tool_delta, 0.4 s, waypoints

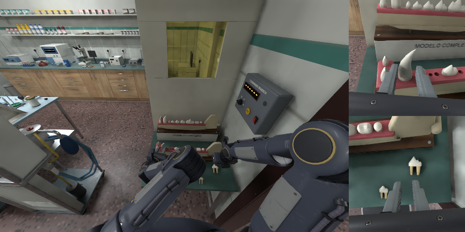R 254 630 362, 1 95 32, 100 0 -3, 18. L -86 668 487, 24 29 92, 97 -1 -25, 30. Base. Camera 789, 0 62 78, 100 0 0

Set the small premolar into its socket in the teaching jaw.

R424423579497473515517 L508499435509453491497 B500500500
